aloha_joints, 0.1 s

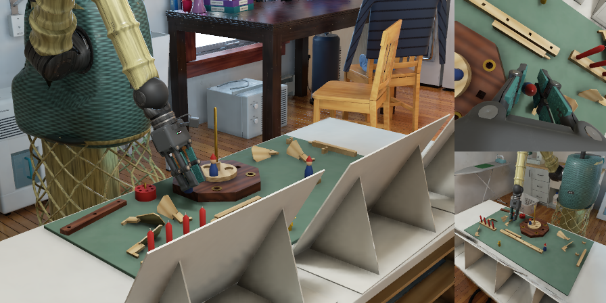R joints 147 14 -4 123 -18 4 -6, 713 -302 94, 47 8 -88, 18 -98 1, 23. Torso joints 571. Base. Camera 1742 -1377 702, -61 72 -34, 77 64 -2
[2.564, 0.243, -0.064, 2.140, -0.311, 0.061, -0.101, 0.20, 0.571, 0.000, 0.000, 0.000]

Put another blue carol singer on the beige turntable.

[2.605, 0.089, -0.079, 2.275, -0.173, 0.169, 0.014, 0.13, 0.570, 0.000, 0.000, 0.001]
